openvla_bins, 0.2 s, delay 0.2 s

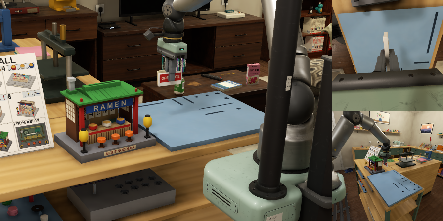R 13 -111 1785, -6 94 34, -53 -32 78, 7. Base. Camera 701, 4 -94 -35

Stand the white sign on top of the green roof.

96 119 102 128 125 129 0 128 128 128
